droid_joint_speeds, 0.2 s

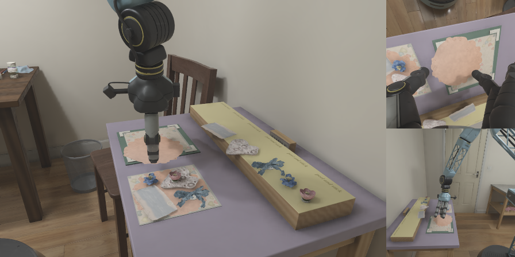R joints -3 45 -11 110 39 34 -129, 676 1 57, -1 22 -98, -1 98 22, 102, tips 0 -63 176, 30 125 157, 0 62 179, -30 123 158. Torso joints 557. Base. Camera 708 -638 373, 10 90 -42, 99 -10 1

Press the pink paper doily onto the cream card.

[-0.14, 0.02, -0.08, 0.03, -0.06, -0.09, 0.13, 0.28, 0.000, 0.000, 0.000, 0.000, 0.000, 0.000, 0.000, -0.001, -0.005, 0.000, 0.000, 0.000, 0.000, 0.000, 0.000, 0.00]
